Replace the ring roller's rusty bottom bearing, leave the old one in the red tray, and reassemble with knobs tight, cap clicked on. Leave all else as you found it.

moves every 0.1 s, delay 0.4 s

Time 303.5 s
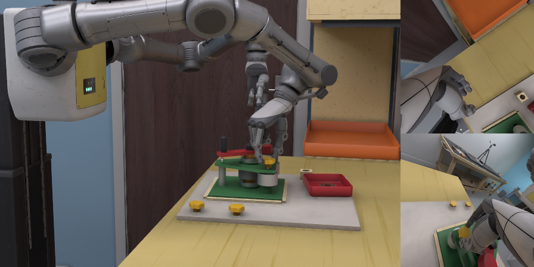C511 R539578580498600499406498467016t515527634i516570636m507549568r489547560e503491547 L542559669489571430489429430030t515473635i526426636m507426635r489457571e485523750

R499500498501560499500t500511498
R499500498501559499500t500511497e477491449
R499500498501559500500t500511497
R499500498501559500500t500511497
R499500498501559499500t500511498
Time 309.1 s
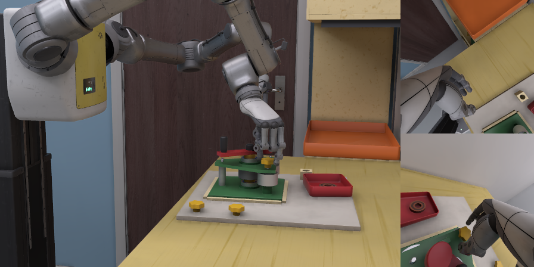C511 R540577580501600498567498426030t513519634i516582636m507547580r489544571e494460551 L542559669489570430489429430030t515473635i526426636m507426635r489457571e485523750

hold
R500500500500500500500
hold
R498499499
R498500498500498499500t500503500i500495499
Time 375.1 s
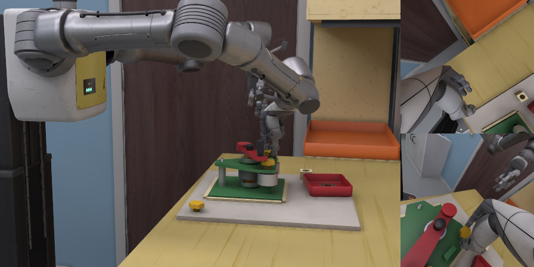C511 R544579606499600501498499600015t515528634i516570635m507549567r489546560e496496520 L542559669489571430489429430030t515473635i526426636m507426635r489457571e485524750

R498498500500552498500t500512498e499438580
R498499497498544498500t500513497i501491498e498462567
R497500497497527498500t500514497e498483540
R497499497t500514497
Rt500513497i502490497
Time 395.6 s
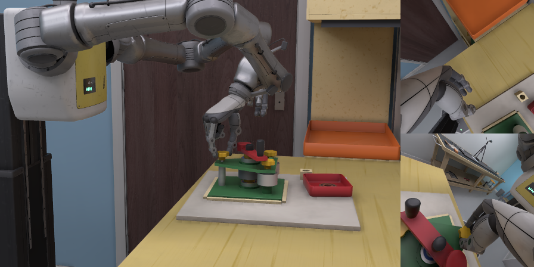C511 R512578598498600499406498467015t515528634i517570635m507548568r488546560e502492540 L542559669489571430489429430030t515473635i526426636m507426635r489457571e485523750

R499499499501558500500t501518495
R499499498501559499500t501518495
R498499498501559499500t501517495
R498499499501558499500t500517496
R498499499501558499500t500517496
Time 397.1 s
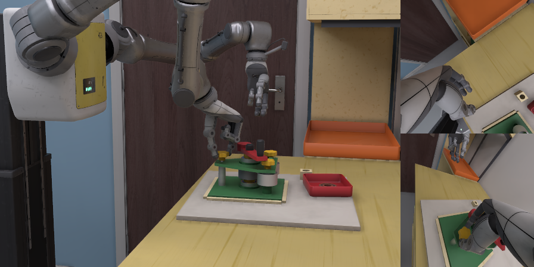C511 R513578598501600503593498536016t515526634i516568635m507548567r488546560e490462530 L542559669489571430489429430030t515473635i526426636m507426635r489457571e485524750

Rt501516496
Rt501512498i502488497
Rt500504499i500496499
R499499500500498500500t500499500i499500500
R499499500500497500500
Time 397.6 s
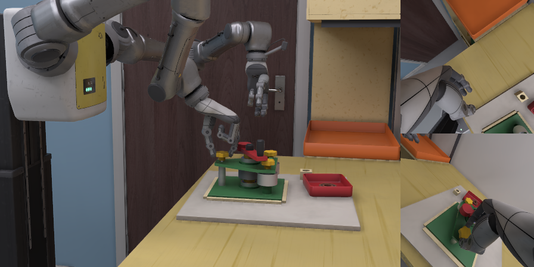C511 R513578598502600500600498504015t515528634i517569635m507548567r488546560e493468532 L542559669489571430489429430030t515473635i526426636m507426635r489457571e485524750

R499499499500497500500t500499500i500500499
R498498499500497500500t500499500i500501500
R498498499500493499500t499497500i500502500
R498498499500478499500t499494500i500508500m500499504r500499503
R498498499500462500500t499493500i500510500m500499506r500499506e485501464
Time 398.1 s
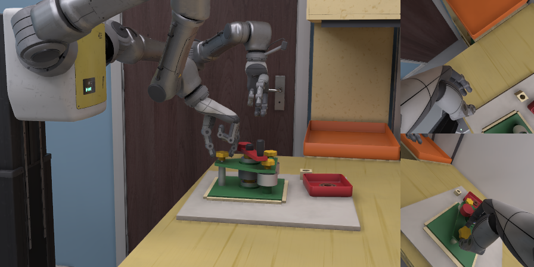C511 R513578598502600500600498507018t515526634i516571635m507548567r488546560e493468531 L542559669489571430489429430030t515473635i526426636m507426635r489457571e485524750

R498498498501450500500t499496500i500507500m500500507r500499507
R498498498501443500500i500503500m500500507r501499506e480504461
R498499497500440500500m500500506r501499505
R499499498500440501500r501499504
R499499498500440501500m500500502r500499502
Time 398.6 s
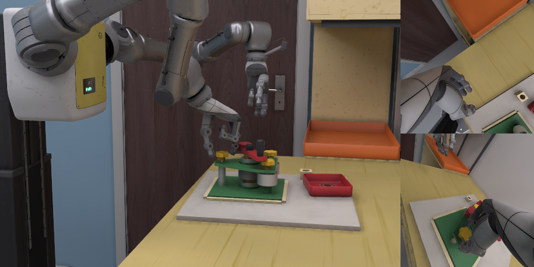C511 R512577598502600501585498553029t513519634i516581635m507547573r488545566e488468518 L542559669489571430489429430030t515473635i526426636m507426635r489457571e485523750

R500499497501440501500
R500499498501440501500m500500501
R500499499500440501500
R499499499499440501500
R499499500499440501500
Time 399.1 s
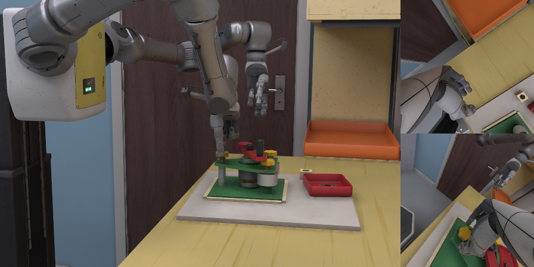C511 R512577598501600502494498600030t513519634i516582635m507547579r489543571e486474511 L542559669489571430489429430030t515473635i526426636m507426635r489457571e485524750

R500499500499440501500
R500499500499440500500
R499498501499440500500e515501557
R499498501499440500500
R499499501499441500500
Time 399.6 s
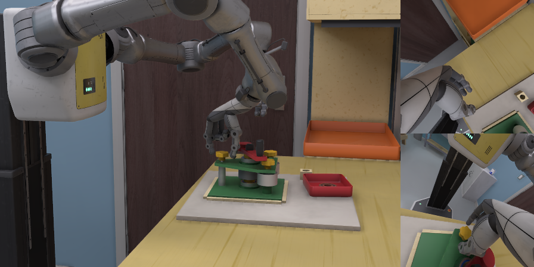C511 R512577597499600501409498542030t513519634i516582635m507547580r489543571e497481531 L542559669489571430489429430030t515473635i526426636m507426635r489457571e485523750

R499499500498440500500e502490547
R499499500498440500500
R499498501499440499500
R498498501499440499500e492477528
R498498500499440499500
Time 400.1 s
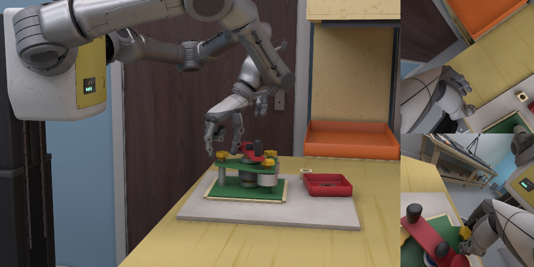C511 R512577597498600500420499440029t513519634i516582635m507547580r489543571e501478555 L542559669489571430489429430030t515473635i526426636m507426635r489457571e485523750

R498499500499440500500
R498499500499440500500
R498499500500441499500e489475502
R498498500500440499500
R498498500500440500500
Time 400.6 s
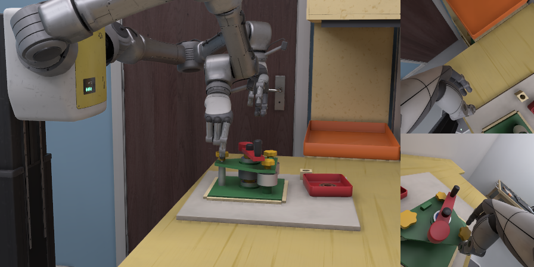C511 R513577598500600498514498401029t513519634i516582635m507547580r489543571e497467567 L542559669489571430489429430030t515473635i526426636m507426635r489457571e485524750

R498499500500441500500
R497499499500447499500e491485476
R497499499500455499500
R497498500500473500500
R498499500500490500500
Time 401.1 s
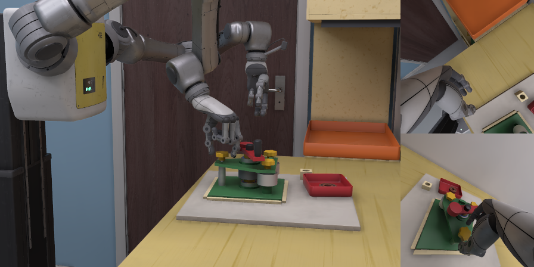C511 R513577598501600499594498465029t513519634i516582635m507547580r489543571e491455561 L542559669489570430489429430030t515473635i526426636m507426635r489457571e485523750

hold
R498500500501500500500
R498499499
hold
Rt500502500i500499500
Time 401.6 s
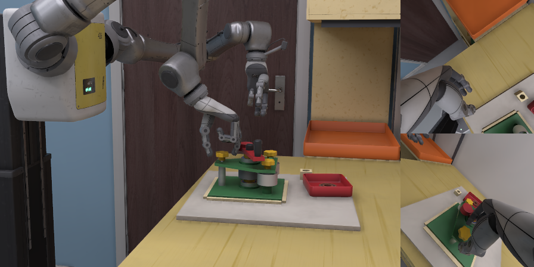C511 R512577598502600499600498507029t513519634i516582635m507547580r489543571e489452555 L542559669489571430489429430030t515473635i526426636m507426635r489457571e485524750

R500500499500499500500t501505500i500495500
R501501499
Rt501504500i500495500
Rt501504500i500495500
R499500499
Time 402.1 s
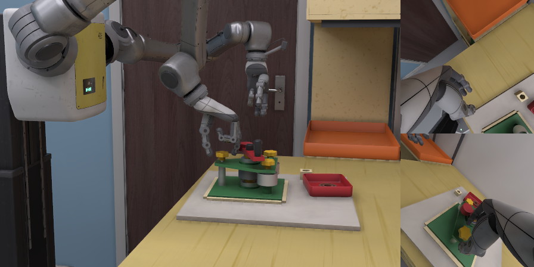C511 R512577598502600500600498508027t514521634i516581635m507547580r489543571e489452554 L542559669489571430489429430030t515473635i526426636m507426635r489457571e485524750

Rt501504500i500495500
Rt500499500i500495500
R499499499i500495500
Ri500498500
R499499499500504500500t500505499i500496499
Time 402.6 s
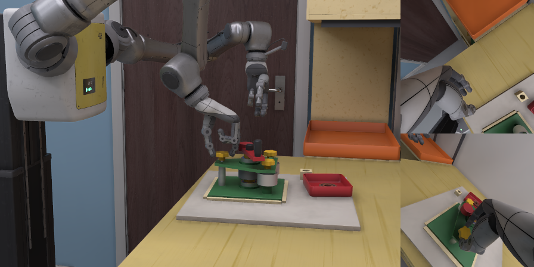C511 R513578598502600500600498508018t515526634i516573635m507547580r489543571e490453554 L542559669489571430489429430030t515473635i526426636m507426635r489457571e485524750

R499499499500519500500t501510499i501492498m500500497r500500497
R499500499500536499500t501513498i502489497e507509524
R499500499500549500500t501512497m500500496r500500497
R499500499500556500500t501513497i501489497m500500497r500500497
R499500499500558500500t501513497m500500497r500500497e511521521
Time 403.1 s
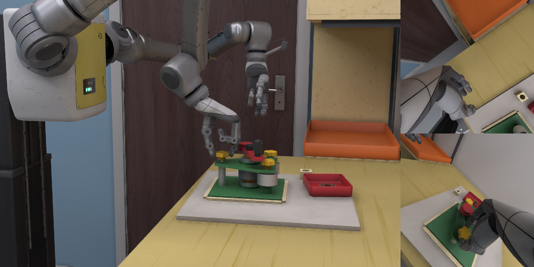C511 R513578598502600500600498497016t515526634i516570635m507547579r489543570e490453556 L542559669489571430489429430030t515473635i526426636m507426635r489457571e485524750

R499500499500558500500t501513497m500500497r500500497
R499500499500559500500t501513497m500500497r500501497
R499500499500559500500t501513497m500500497r500501497
R499500499500558501500t501513497m500500497r500501497e511528494
R499500499501558501500t501513497m500500497r500501498
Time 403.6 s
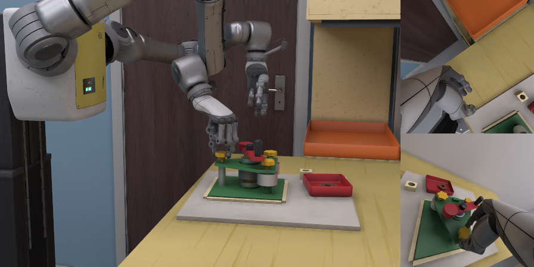C511 R513578597502600499554498416016t515527634i516569635m507548574r489543565e495462567 L542559669489571430489429430030t515473635i526426636m507426635r489457571e485523749

R499500499501559500500t501513497m500500497
R499500498500559500500t501512498m500501498r500502499e507523477
R499500498500559500500t501512498
R499499499501559500500t501512498
R499500498501559500500t501512497
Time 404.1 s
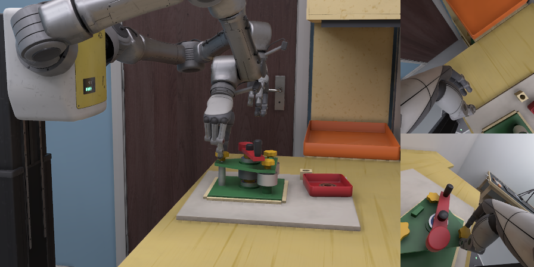C511 R512578597499600498454498411015t515527634i516570635m507548569r489545561e500475562 L542559669489571430489429430030t515473635i526426636m507426635r489457571e485523749

R499500498501559500500t501512497e495509454
R499500498501559500500t501512497
R499500499501559500500t501512497
R499500499501559500500t500512498
R499500498501559500500t500512498e479494451
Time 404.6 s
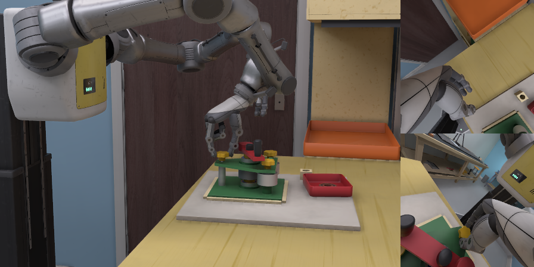C511 R512578598498600500400498496016t515528634i516570635m507548568r489547560e500481543 L542559669489571430489429430030t515473635i526426636m507426635r489457571e485523750

R499500498501559499500t500512497
R499500499501559499500t500512497
R499500499501559499500t500511497
R499500499501560500500t500512497
R499500499501559499500t500512497
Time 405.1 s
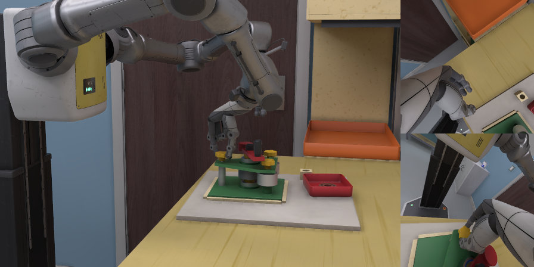C511 R512578598499600501447499585015t515528634i516570635m507548568r489547560e492478519 L542559669489570430489429430030t515473635i526426636m507426635r489457571e485523750

R499499499501559499500t500512497
R499499499500559499500t500512497
R499500499500559499500t500513497e514492529
R499500499499559499500t500513497
R499499499499558499500t500513497
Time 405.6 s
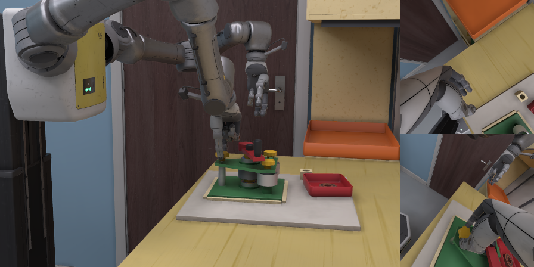C511 R512578598500600502548498588016t515527634i516569635m507548568r489547560e485470512 L542559669489571430489429430030t515473635i526426636m507426635r489457571e485524750

R498499498499552499500t500513497i502490497e520510541
R498500499498544499500t500513497
R498500499498527499500t500513497
R498499499t500513497
R498499499499502499500t500513497
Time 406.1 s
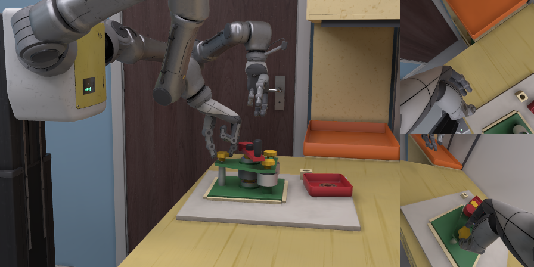C511 R513578598501600502600499506016t515527634i516569635m507548568r489547560e493469529 L542559669489571430489429430030t515473635i526426636m507426635r489457571e485524750

Rt500513497
Rt500509498i501492498
R499499499500499500500t500503499i500497499
R499499499500498500500t500499500i500500499
R499500499500498500500i500501500
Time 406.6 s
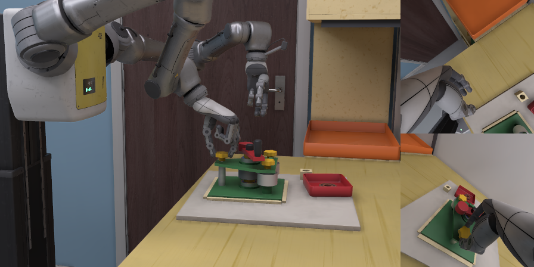C511 R513578598502600500598498482016t515527634i517570635m507548568r489547560e495470536 L542559669489571430489429430030t515473635i526426636m507426635r489457571e485524750

R499499499500498500500t500499500
R499498500500497500500t500499500i500501500
R498498500500493500500t499497500i500502500
R498498499500478500500t499494500i500508500m500499503r500499503
R497497499501462500500t499493500i500509500m500499507r500499506e485501460
